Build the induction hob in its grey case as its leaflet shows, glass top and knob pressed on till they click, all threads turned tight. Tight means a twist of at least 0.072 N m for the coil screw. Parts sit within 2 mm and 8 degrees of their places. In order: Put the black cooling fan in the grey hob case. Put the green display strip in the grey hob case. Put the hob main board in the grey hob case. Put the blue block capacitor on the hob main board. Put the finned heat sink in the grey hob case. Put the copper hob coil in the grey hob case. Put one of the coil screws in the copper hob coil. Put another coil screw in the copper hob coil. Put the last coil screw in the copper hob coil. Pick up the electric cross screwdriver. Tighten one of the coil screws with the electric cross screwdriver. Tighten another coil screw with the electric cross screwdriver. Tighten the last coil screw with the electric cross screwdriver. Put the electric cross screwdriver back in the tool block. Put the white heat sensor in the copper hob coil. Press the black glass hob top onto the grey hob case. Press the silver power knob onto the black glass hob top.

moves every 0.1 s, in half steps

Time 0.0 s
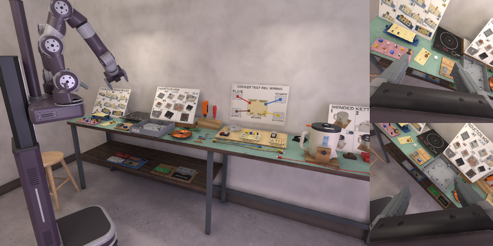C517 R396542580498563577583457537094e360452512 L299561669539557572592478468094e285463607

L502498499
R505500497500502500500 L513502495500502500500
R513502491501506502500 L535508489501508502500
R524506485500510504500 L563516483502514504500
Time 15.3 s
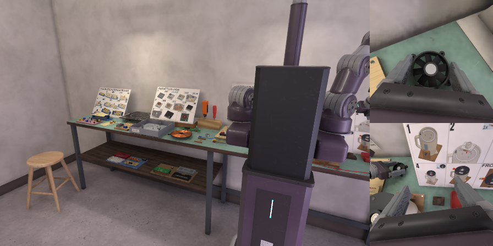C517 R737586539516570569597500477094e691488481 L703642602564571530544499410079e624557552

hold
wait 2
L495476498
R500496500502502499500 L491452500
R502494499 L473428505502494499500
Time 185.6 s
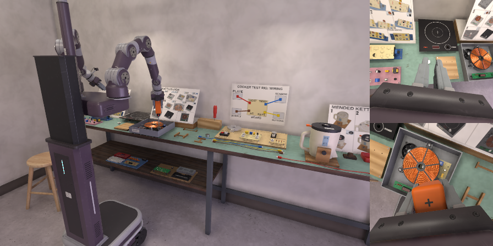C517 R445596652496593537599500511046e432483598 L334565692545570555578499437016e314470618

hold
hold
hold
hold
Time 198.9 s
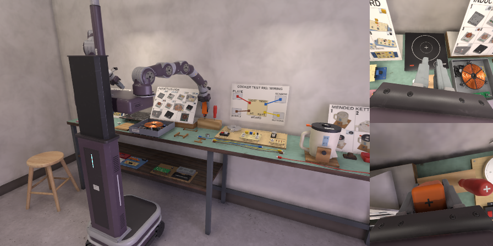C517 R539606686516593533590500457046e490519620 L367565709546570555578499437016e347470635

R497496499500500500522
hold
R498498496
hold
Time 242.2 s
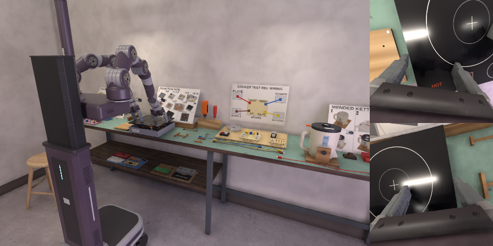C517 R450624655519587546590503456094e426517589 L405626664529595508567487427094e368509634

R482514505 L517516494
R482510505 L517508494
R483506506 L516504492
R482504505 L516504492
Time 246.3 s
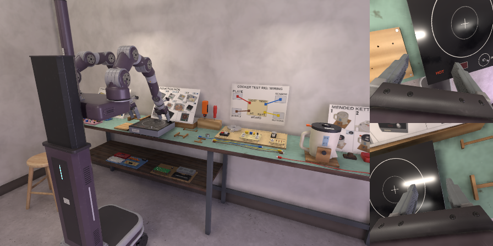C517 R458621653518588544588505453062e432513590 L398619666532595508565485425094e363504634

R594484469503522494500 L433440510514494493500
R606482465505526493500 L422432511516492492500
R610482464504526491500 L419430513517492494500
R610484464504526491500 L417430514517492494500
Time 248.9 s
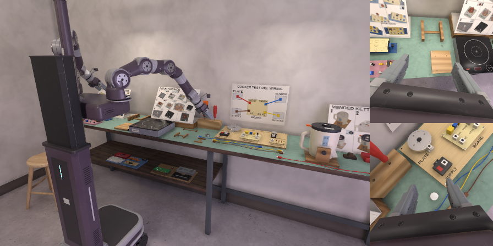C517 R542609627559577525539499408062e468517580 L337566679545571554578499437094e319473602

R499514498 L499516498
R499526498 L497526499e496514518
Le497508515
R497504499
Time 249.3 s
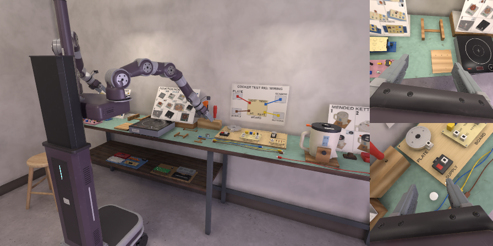C517 R542613627559577525539499408062e469521580 L337569679545571554578499437094e318475604

hold
hold
hold
hold
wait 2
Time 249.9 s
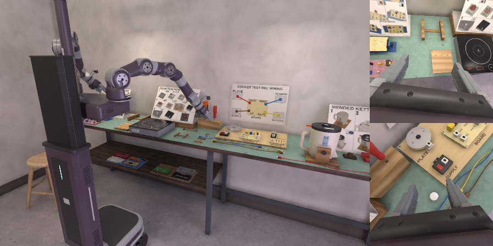C517 R542613627559577525539499408062e469521580 L337569679545571554578499437094e319475604

hold
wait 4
R499516498
R498536496
R496558497
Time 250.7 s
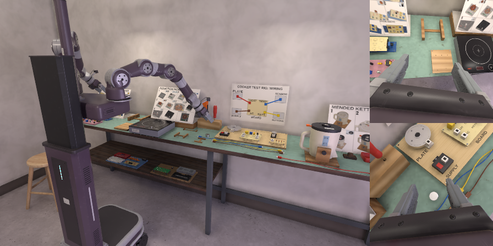C517 R542617627559577525539499408062e469524580 L337569679545571554578499437094e319475604

R497564499
R497558499
R499540498
R499520498
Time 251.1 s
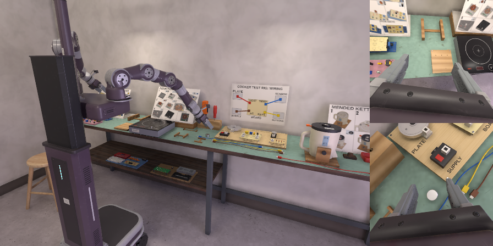C517 R541629627559577525539499408062e469536580 L337569679545571554578499437094e319475604

hold
hold
hold
R495514503500500500482
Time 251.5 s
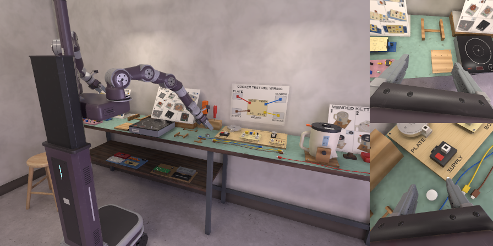C517 R542630627559577525539499408062e469537580 L337569679545571554578499437094e319475604

R491534505
R491548505
R495548503501498497500
R496542500
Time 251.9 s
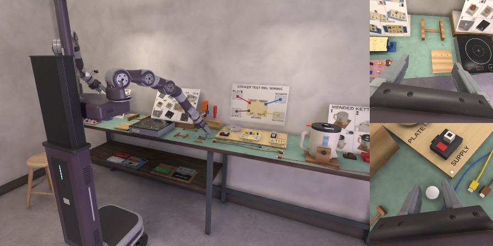C517 R540640628559577525540499408044e468546580 L337569679545571554578499437094e319475604

R497530499
R498516501
hold
hold
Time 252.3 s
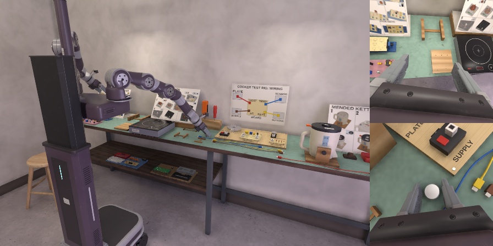C517 R540643628559576525540499408044e467552580 L337569679545571554578499437094e319475604

hold
R499498498500500500460
R498498496500500500460
R498498496500500500462
hold
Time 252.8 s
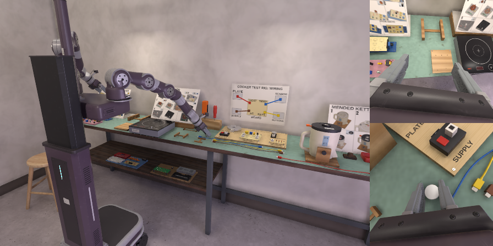C517 R540643628560576525540499408031e467552580 L337569679545571554578499437094e319475604

hold
hold
R497476499
R491454500
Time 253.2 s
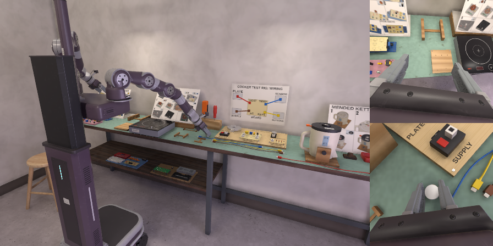C517 R540640628560576525540499408031e467551580 L337569679545571554578499437094e319475604

R465442507500498500500
R432446513500496500500
R409452520500496500500
R397462522499494503500
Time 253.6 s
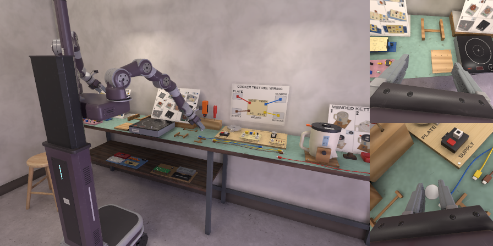C517 R526630632559576527543499410031e460537581 L337569679545571554578499437094e319475604

R393470524499494503500
R394472526499494503500
R394472526498494501500
R393472524500492500500
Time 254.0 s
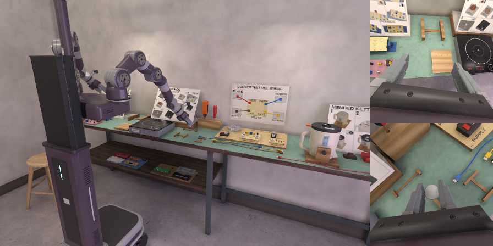C517 R504624637558576530547499412031e447528584 L337569679545571554578499437094e319475604

R393472524501492502500
R393472524499494503500
R394470526499494503500
R396472525500494500500
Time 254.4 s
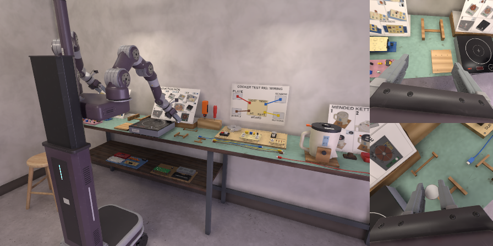C517 R482618643556576533551500414031e435519586 L337569679545571554578499437094e319475604

R397472524500494500500
R405474522500494500500
R426480518499494503500
R449486511
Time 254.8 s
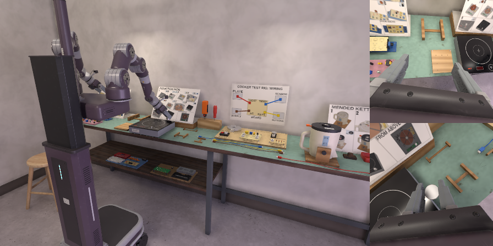C517 R465614647554577535554499416031e424514588 L337569679545571554578499437094e319475604

R473492505
hold
hold
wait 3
R501500497
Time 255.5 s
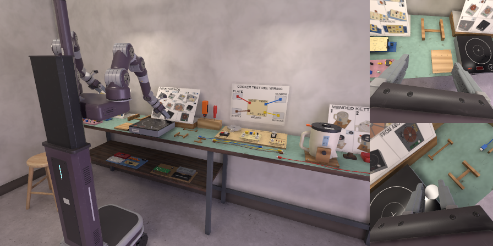C517 R463613648554577535555500416031e422513588 L337569679545571554578499437094e319475604

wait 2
R501498497
hold
B499501500
B493506500
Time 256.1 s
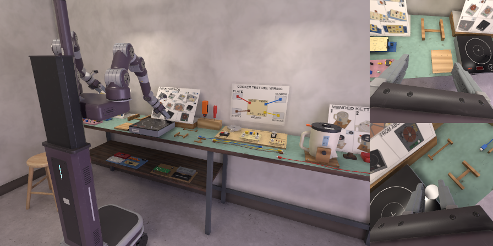C517 R463614648554577535555500416031e422513588 L337569679545571554578499437094e318475604

B482515500
B471525501
B463532501
R491492496501500497500 B460535501
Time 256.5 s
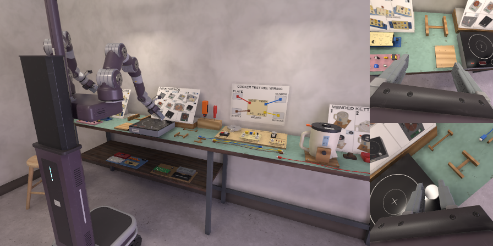C517 R450614642554577535555500416031e409512582 L324569673545571554578499437094e305475598

B463532501
B472524501
R508504503 B485513501
hold
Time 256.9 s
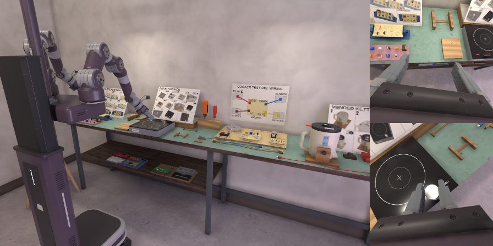C517 R434613636555576535555499416031e395513577 L307569667545571555578498437094e291475592

hold
hold
hold
hold
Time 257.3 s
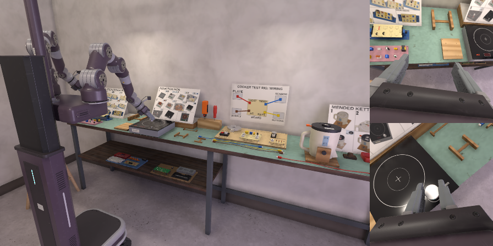C517 R435614637554577535555499416031e395513577 L309570668545571554578499437094e291475593

hold
hold
hold
R502516499
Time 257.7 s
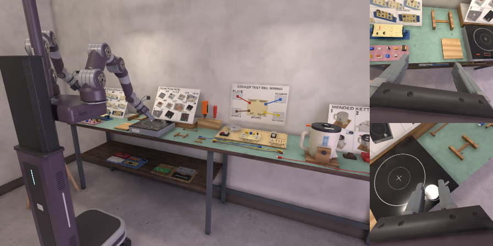C517 R435614637554577535555499417031e394513577 L309569668545571554578499438094e291475592

R502530499
R500534500
R502530499
R501518497
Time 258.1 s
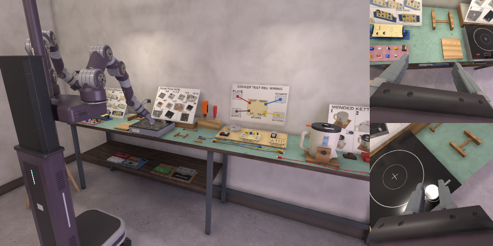C517 R435620637554577535555499416031e395519578 L309569667545571554578499438094e291475592

hold
hold
hold
R498510501500498500500
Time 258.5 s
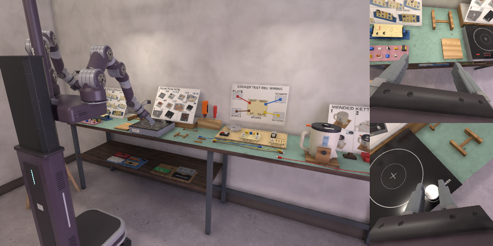C517 R435621637554577535555499417031e395520578 L309569667545571554578499438094e291475592

R498522501
R498518501
hold
hold
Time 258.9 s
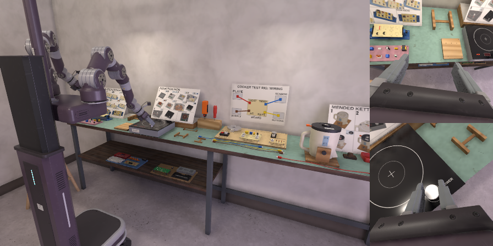C517 R435624638554577535556499417031e395523579 L309569668545571554578499438094e291475592

hold
hold
R500500496
hold
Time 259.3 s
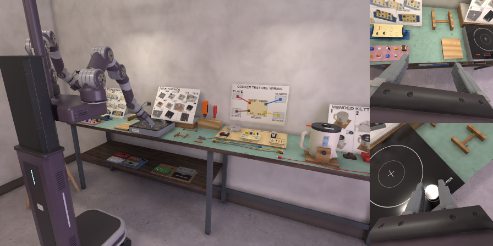C517 R435625637554577535556499417031e395523579 L309569667545571554578499438094e291475592

R500504496
R501506497
R501508497
R501498497
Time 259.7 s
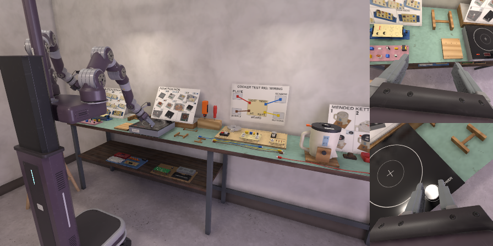C517 R435625637554576536556499417031e395524579 L309569667545571555578499438094e291475592

hold
hold
hold
hold
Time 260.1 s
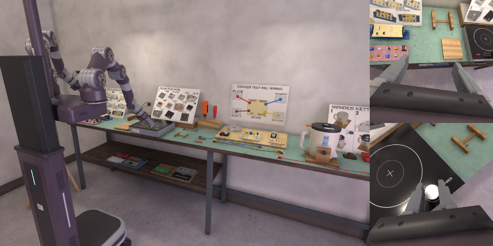C517 R435625637554577535556499417031e395523579 L309569668545571554578499438094e291475592

hold
R499498498
R500500500
R500502500
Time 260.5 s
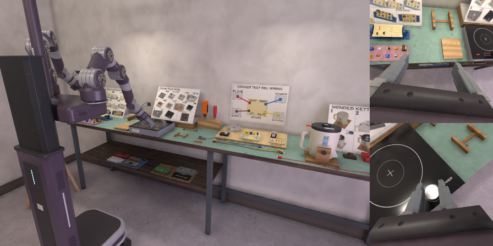C517 R435625638554577535556499417031e395523579 L309569667545571554578499438094e291475592

R500502500
R500502500
R499504498
hold
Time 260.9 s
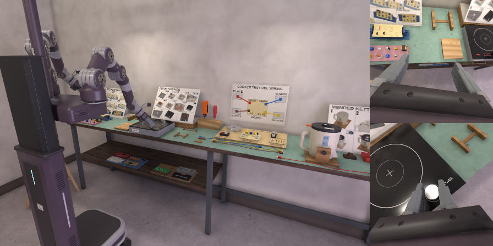C517 R435626638554576535556499417031e395524579 L309569667545571554578499438094e291475592

R498504496
R498502496
R500502496
R501502497
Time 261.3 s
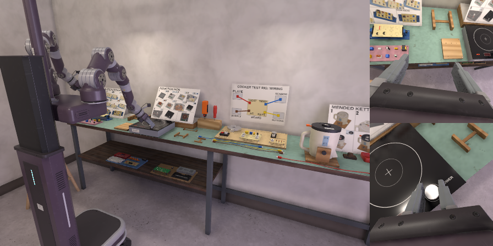C517 R435627637554577535556499417031e395525579 L309569667545571554578499438094e291475592

R501502497
R502502499
R502502499
R503502501
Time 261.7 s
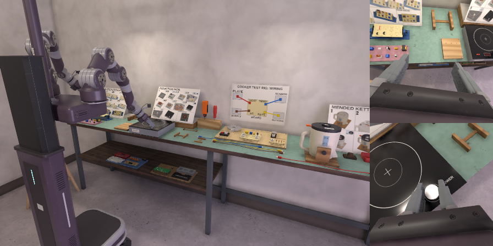C517 R435628638554577535556499417031e395526579 L309569667545571554578499438094e291475592

R500504500
R497504499
R498506496
R498504496
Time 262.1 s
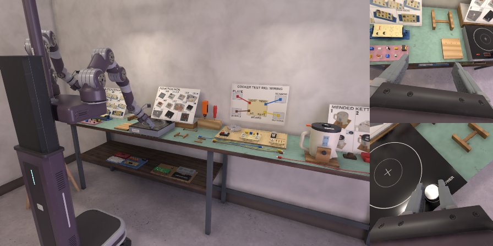C517 R435628638554576536556499417031e395527579 L309569667545571554578499438094e291475592

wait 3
R500502496
hold
hold
R498504496
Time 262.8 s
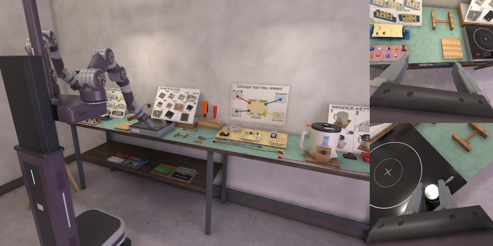C517 R435628638554576536556499417031e395526579 L309569667545571554578499438094e291475592

R498508496
R498512496
R500516496
R500520496
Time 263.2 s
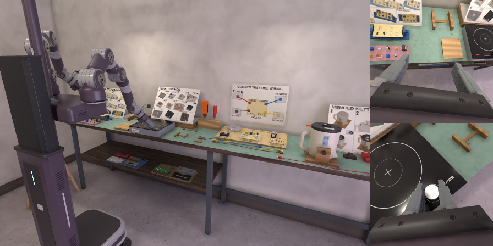C517 R435628638555576536556499417031e395527579 L309569667545571555578499437094e291475593

R500524496
R498524496
hold
R502500499500500500500
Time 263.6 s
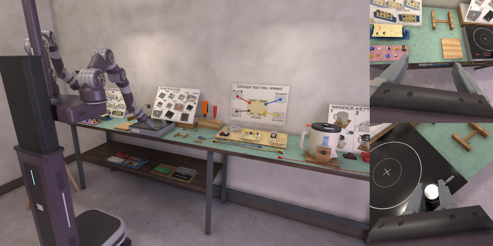C517 R435629638555575536555499417031e395528579 L309569667545571555578499437094e291475593

R501502497499500503500
hold
R499502498
hold
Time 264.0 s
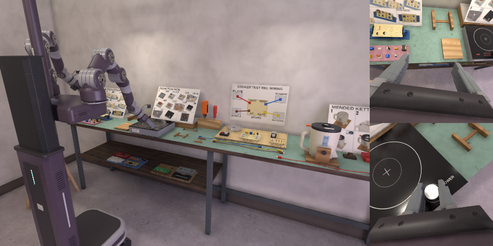C517 R435629638555576535555499417031e395528579 L309569667545571554578499438094e291475593

hold
R501498497500500500500
hold
hold
hold
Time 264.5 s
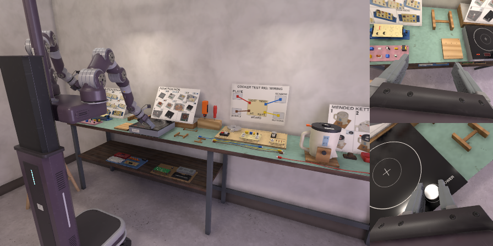C517 R435629638555576535555499417031e395527579 L309569668545571554578499438094e291475592

R499498498500500500510
hold
hold
R501486497501500502500
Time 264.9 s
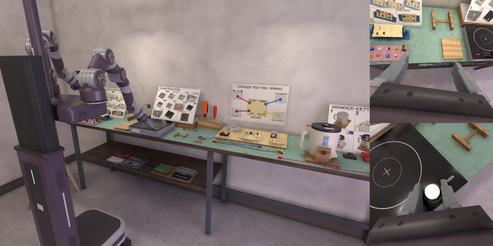C517 R435629638555576535555499417041e395527579 L309569667545571554578499438094e291475592

R500466496
R497440490
R493420486498500501540
R484412470498500501540
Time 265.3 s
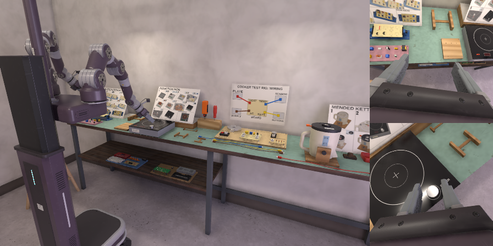C517 R434615636554576536556500417058e394517577 L309569667545571554578499437094e291475592

R476416449500500500540
R471426436500500500520
R470434434
R476448445
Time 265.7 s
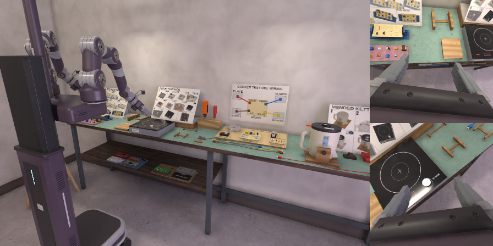C517 R427600624553576537556500417094e390500566 L309569667545571554578499437094e291475593

R483462459
R493480477
R497492490
hold
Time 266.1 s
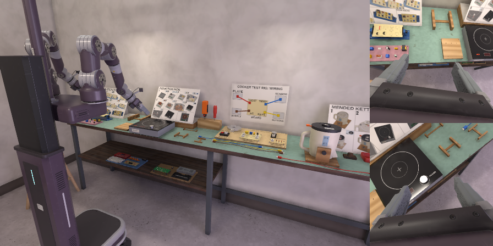C517 R426597620554576536556500417094e388495561 L309569667545571554578499437094e291475593

hold
hold
hold
hold
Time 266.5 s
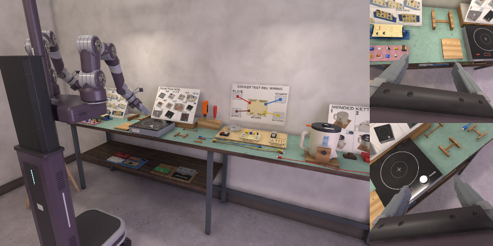C517 R426597620554577536556500417094e388495562 L309569667545571554578499437094e291475593

hold
hold
hold
hold
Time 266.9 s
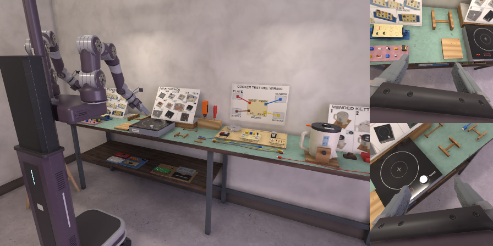C517 R426597620554577536556499417094e388495562 L309569667545571554578499438094e291475593

done
